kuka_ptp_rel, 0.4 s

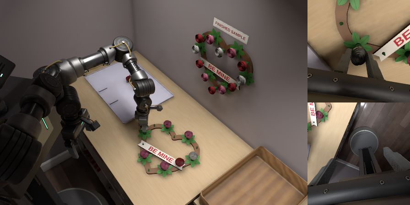R joints 135 0 -87 116 -69 41 -145, 316 21 418, 0 0 -100, 0 -100 0, 110. L joints 88 57 -109 111 -71 -8 152, 439 392 72, 0 0 -100, 16 -99 0, 34. Torso joints 771. Base. Camera 700 -454 1190, -16 67 -72, 98 22 -2

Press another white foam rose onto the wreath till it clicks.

R: PTP_REL {A1 -0.02, A2 -0.05, A3 -0.08, A4 -0.12, A5 -0.02, A6 0.01, A7 -0.12}
L: PTP_REL {A1 -2.53, A2 -0.56, A3 -0.30, A4 -1.95, A5 2.03, A6 -1.27, A7 -1.56}
L: GRIP(29.2)
